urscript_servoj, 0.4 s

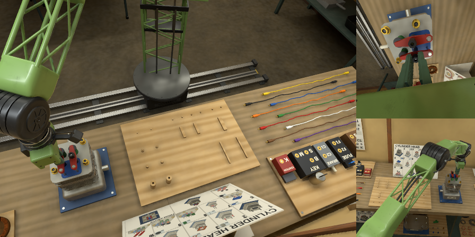R joints 17 64 52 0 64 -128, 1089 -311 230, 0 0 -100, 93 37 0, 13. Torso joints 853. Base. Camera 1339 -40 864, -53 9 -85, 4 100 9
servoj([0.2937, 1.1211, 0.9025, -0.0002, 1.1203, -2.2422])
rq_move(223)
set_torso([0.853])
set_base([0.000, 0.000, 0.0000])

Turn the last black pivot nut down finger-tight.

servoj([0.2938, 1.1211, 0.9024, 0.0015, 1.1199, -1.6105])
rq_move(255)
